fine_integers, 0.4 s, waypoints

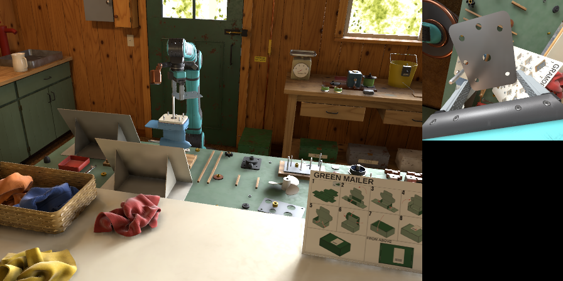R 686 90 420, -1 1 -100, 81 58 0, 102. Base. Camera 2351 628 967, -89 -20 -41, -22 97 2
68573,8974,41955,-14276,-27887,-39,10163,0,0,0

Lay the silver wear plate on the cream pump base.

61744,803,43282,-20793,-23558,21,9287,-1,10,1
